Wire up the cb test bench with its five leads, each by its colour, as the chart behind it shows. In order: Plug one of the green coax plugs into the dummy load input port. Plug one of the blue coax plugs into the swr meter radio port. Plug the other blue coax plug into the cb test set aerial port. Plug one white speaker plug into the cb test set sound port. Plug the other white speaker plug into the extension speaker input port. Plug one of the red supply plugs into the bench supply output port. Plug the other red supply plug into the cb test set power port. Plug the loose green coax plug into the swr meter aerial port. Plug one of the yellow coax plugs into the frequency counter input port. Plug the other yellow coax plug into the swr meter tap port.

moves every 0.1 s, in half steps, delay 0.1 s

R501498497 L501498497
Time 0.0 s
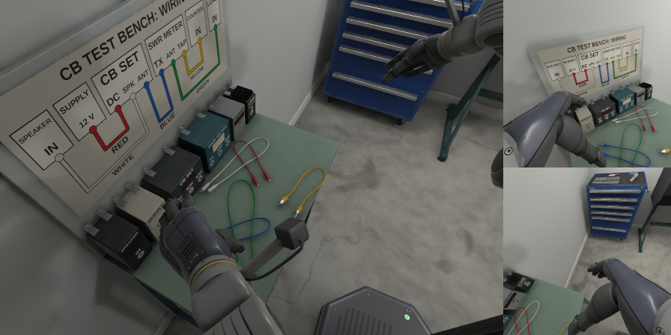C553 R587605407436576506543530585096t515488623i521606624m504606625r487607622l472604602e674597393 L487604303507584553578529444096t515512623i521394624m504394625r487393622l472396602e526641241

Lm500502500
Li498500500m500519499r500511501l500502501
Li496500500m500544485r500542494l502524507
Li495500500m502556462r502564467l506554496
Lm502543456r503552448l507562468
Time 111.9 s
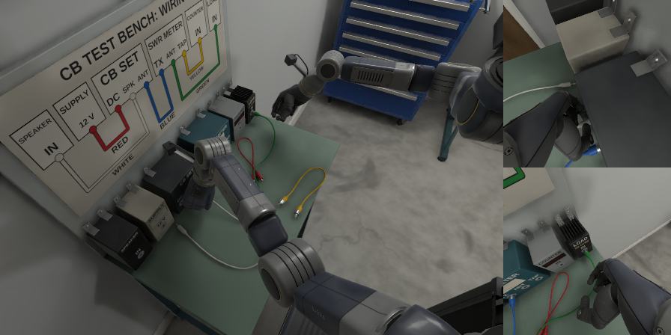C553 R520660422452569446474547584012t517528606i517566608m506543574r490540566l479539560e627609401 L462676363490581557538450578000t516463605i519444608m506455563r490457556l478458551e520625290

L505498492
hold
Lt504480486i505520485
Lt503482488i504518487
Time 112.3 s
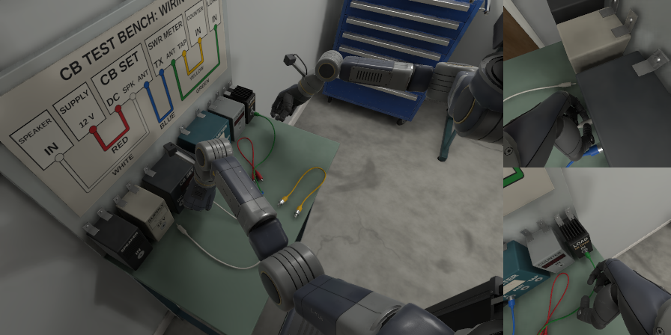C553 R520661422452569446474547584012t517528606i517566608m506543574r490540566l479539560e627609401 L462676363490581558538450577000t517463605i519444608m506455563r490457556l478458551e521627289

Lt503481487
Lt502484490i503515490
L501498497t501494497i501506497
L499498498t500501500i500499500
Lt500502500i499498500
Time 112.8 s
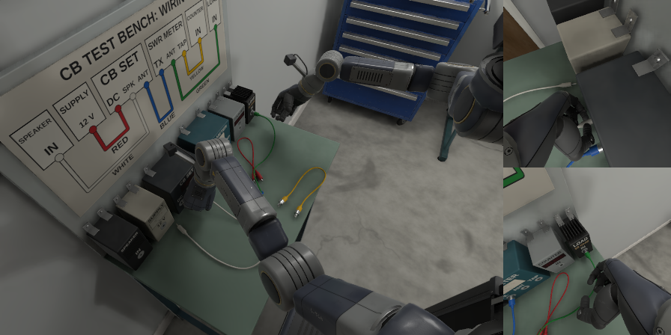C553 R520661422452569446474547584012t517528606i517566608m506543574r490540566l479539560e627609401 L462676363490581558538450578000t517463606i519444608m506455563r490457556l478458551e521627289

Lt500503500i499497500
Lt500504501i499496499
L500496496t500506501i499494500m500501505r500502503l501502502
L501484487t501504501m500502507r500503504l500501503
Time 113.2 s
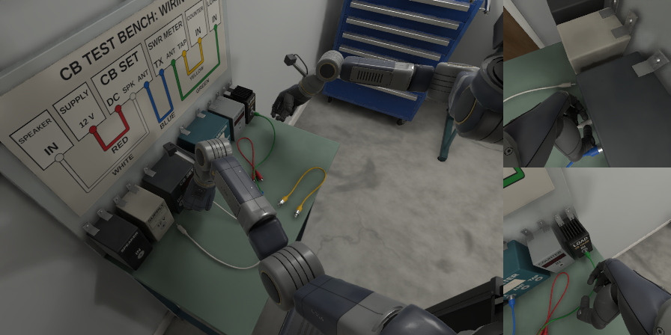C553 R520661422452569446474547584012t517528606i517566608m506543574r490540566l479539560e627609401 L462676363490581558538450578004t517467606i518441608m506455563r490457556l478458551e521626289

L503472480498500501500t501501500m500502508r500501505l501502506
L512468476496502506500m500500506r500500503
L522470479494506511500m500499505r500500502l500501502
L538474481490510519500m500500502r500500502l500500502
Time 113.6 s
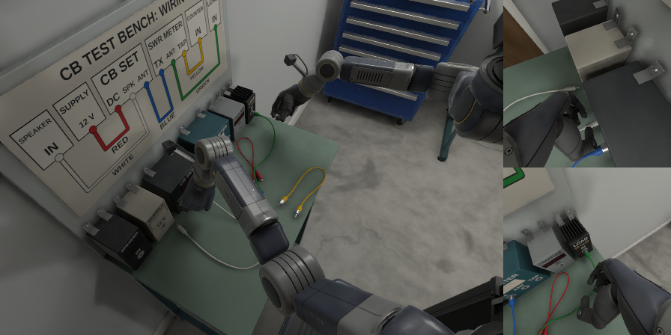C553 R520661422452569446474547584012t517528606i517566608m506543574r490540566l479539560e627609401 L463671360488582556540452578009t517470607i518436608m506458571r490459561l479460556e522629287

L547472482486512525500i500501500m500499502r500500502
L553472482485512527500r500500502
L551474483487512527500r500500502l501500502
L541480484489510521500r500500502
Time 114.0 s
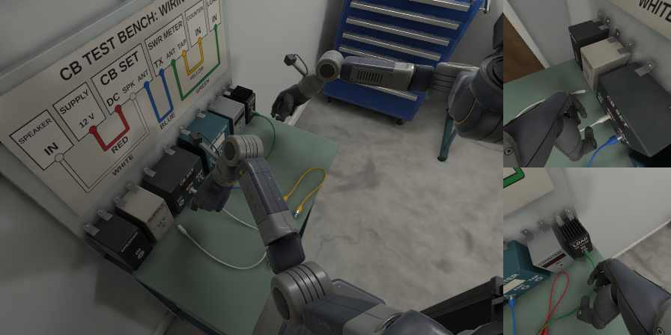C553 R520661422452569446474547584012t517528606i517566608m506543574r490540566l479539560e627609401 L472666356479584550553467578009t518470606i518436608m506457574r490459563l478461558e527635283

L527486487492506514500
L514492492497502508500r500501501
hold
L501500497
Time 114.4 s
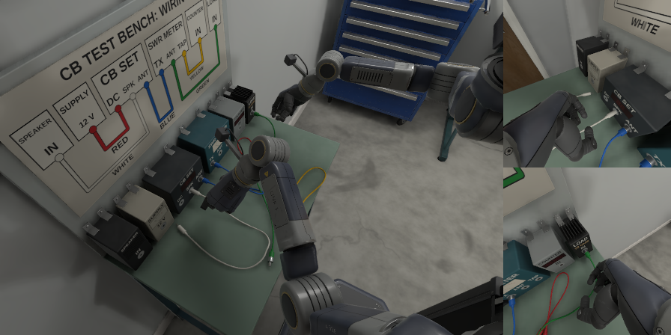C553 R520661422452569446474547584012t517528606i517566608m506543574r490540566l479539560e627609401 L478662353471584546560479577009t518470606i518436608m506456574r490459565l479461560e530638280

hold
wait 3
L499500496
hold
hold
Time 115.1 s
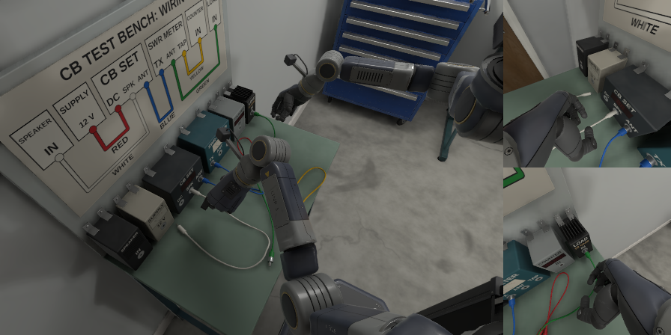C553 R520661422452569446474547584012t517528606i517566608m506543574r490540566l479539560e627609401 L478663353471584546560479577009t518470606i518436608m506456574r490460566l479461560e530638280

hold
R492498479502492499500 L494496489500500506500t500501500i500499500
R481498460502486499500 L487494483503500514500
R468498439500480500500 L481498477508500521500e501518468
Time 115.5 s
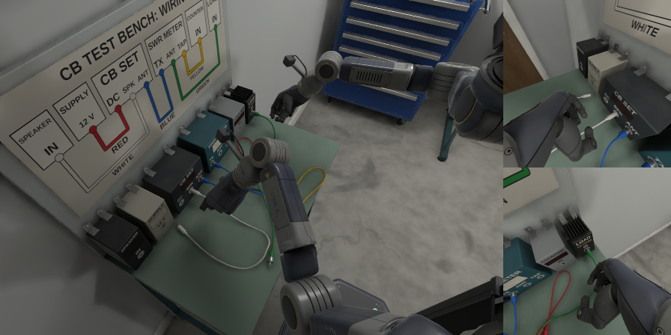C553 R520661421453570446472547584012t517528606i517566608m506543574r490540566l479539560e627609401 L477662353470584546561480577009t518470606i518436608m506456574r490460566l479461560e530638279

R460498423500474500500e468500512 L474502471512498525500t500501500
R455498415500470500500e460498513 L468510465511500528500
R455496415500470500500e455502511 L461518459506502526500
R457498416500470500500e452502510 L458526456492504512500
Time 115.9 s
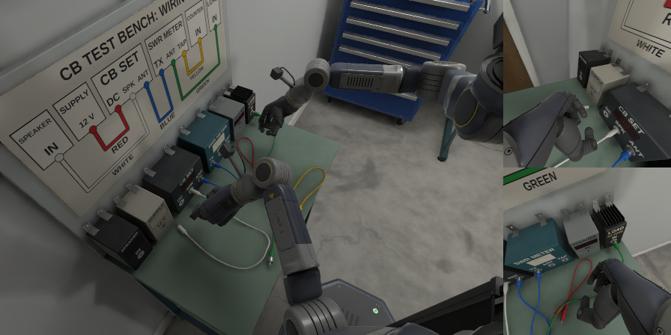C553 R511661403466570437455547576012t517528606i517566608m506543574r490540566l479539560e620609403 L470663346454573551564487576010t518471606i518435608m506456574r490460566l479461560e532643270

R459498421500472500500e452500510 L458532456480506499500
R468498439500480500500e460500507 L465534464475506490500
R478498459500486500500e471502502 L474534471475504486500
R490498478e485500501 L481528479481502490500
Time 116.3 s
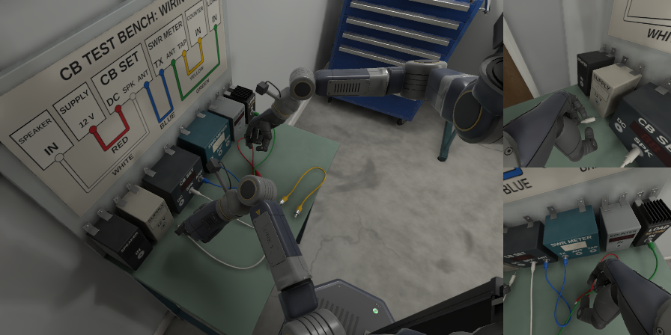C553 R503661388478570432442547567012t517528606i517566608m506543574r490540566l479539560e610609405 L461671338458580542567497574010t518471606i518435608m506456574r490460566l479461560e531645265

L487524483488502496500
L494514489495502498500
hold
L501500497
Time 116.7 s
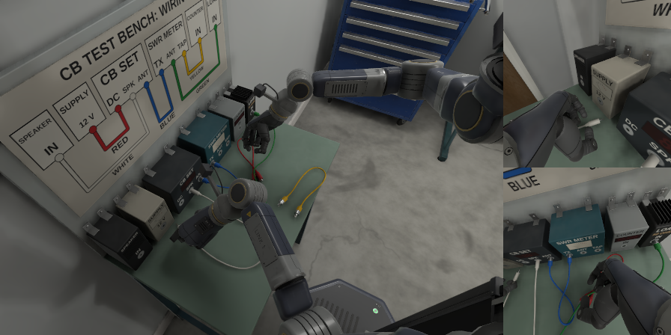C553 R502661387479570432441547566012t517528606i517566608m506543574r490540566l479539560e608609405 L459676335461585536568500573010t518471606i518435608m506456574r490460566l479461560e530644266

hold
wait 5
L487510501
L477524502
L477528500500498500500
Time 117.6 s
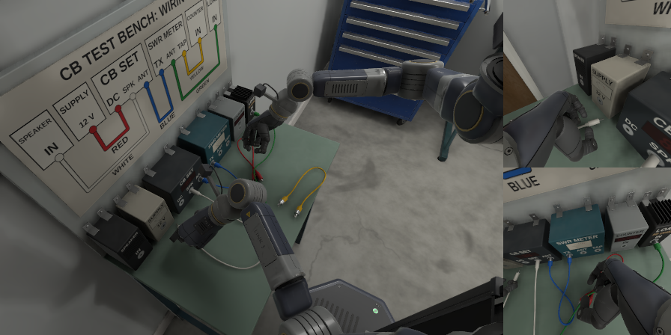C553 R503660387479570432441547566012t517528606i517566608m506543574r490540566l479539560e608609405 L458677336461585536568500573010t518471606i518435608m506456574r490460566l479461560e529643266

L485526499
L493524498
L499522496
L501512497
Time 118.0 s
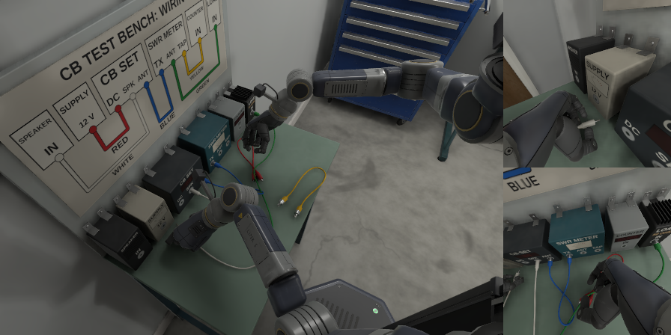C553 R502661387479570432441547566012t517528606i517566608m506543574r490540566l479539560e608609405 L454683336461585536567500574010t518471606i518435608m506456574r490460566l479461560e528642268

hold
hold
Lt500496500i500504500
L501502497t500495500i500505500
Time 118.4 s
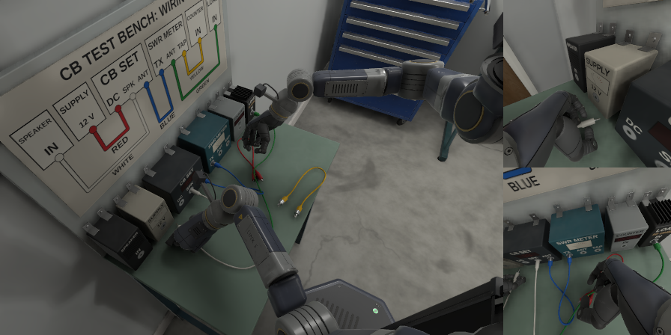C553 R503660387479570432441547566012t517528606i517566608m506543574r490540566l479539560e608609405 L454684336461585536567500574010t518471606i518435608m506456574r490460566l479461560e528642268

hold
Li501505500
Li500505500
L503500497t499499500
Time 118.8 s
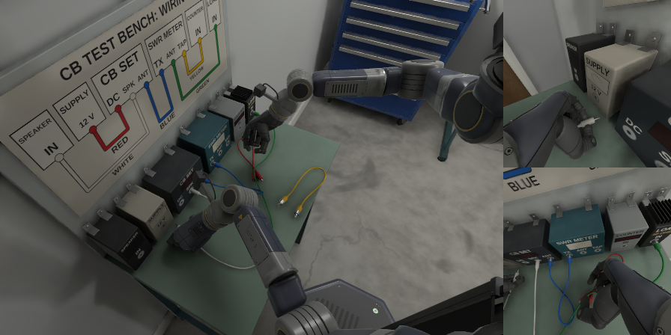C553 R502661387479570432441547566012t517528606i517566608m506543574r490540566l479539560e608609405 L454684336461585536567500574003t518466606i518441608m506456574r490460566l479461560e528642268

Lt500502500i500501500
Lt501492496i502509495m500500498r500500499l500500499
L505490496t502482490i504517489m500500497r500500497l500500497
L509478495t503476485i505521484m500500497
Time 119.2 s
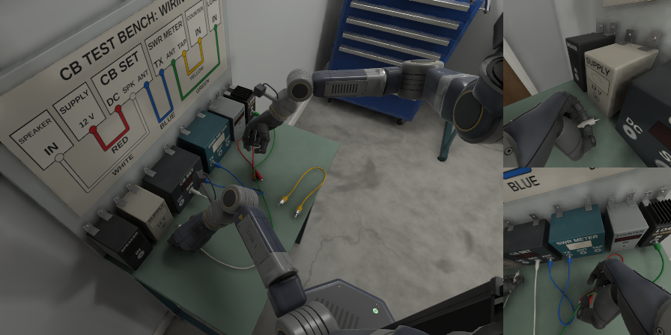C553 R502661387479570432441547566012t517528606i517566608m506543574r490540566l479539560e608609405 L454684336461585536567500574000t518465606i519444607m506456573r490460565l479461559e528642268

L508470493t502480488i504517488m500500497r500500497
L508470493t501484491i503515491m500500497r500500497l501499498
L508472493t501489494i502511494m500500497l501499498
L508476493t501490494m500500497r500500497l501499498
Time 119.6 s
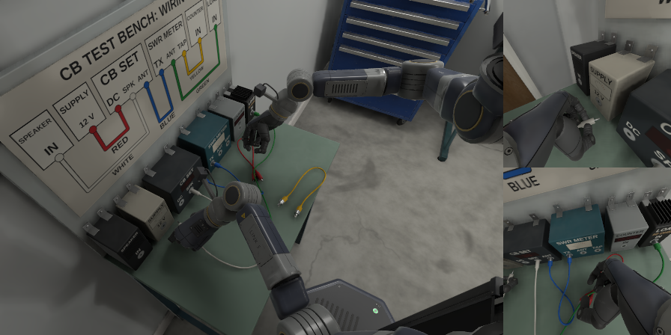C553 R503660387479570432441547566012t517528606i517566608m506543574r490540566l479539560e608609405 L456678335461585536567500574000t518464606i519444608m506456569r490460561l479460556e529643267

L504486494m500500497r500499497l500500498
hold
L501498497t502489494m500500497r500499497l500500498
hold
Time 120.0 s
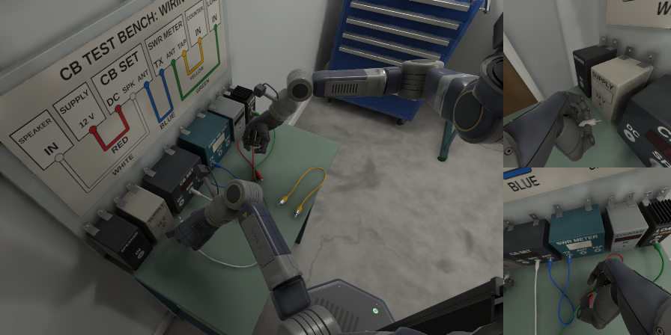C553 R502660387479570432441547566012t517528606i517566608m506543574r490540566l479539560e608609405 L457676334461585536567500574000t517465606i523445607m506456566r490459559l479460554e529643266

hold
Lt503489494m500499498r500499499l500499499
hold
hold
L498496490500496496500r499498499l500499499
